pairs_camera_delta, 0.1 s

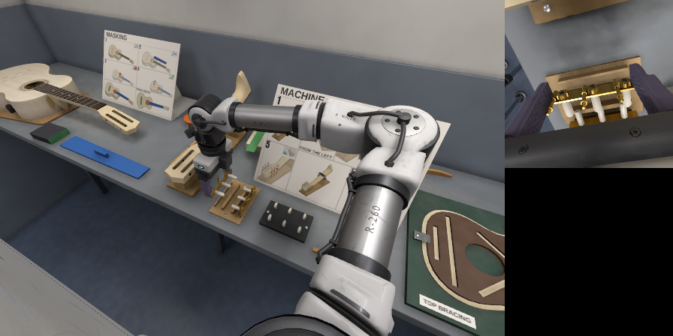R -99 37 671, 0 71 71, 45 -63 63, 88. Camera 1416, 0 -71 -71

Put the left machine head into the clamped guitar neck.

position x=-33 y=-38 z=-10 rotation rx=-0.1 ry=+0.0 rz=-0.1 grip=-10
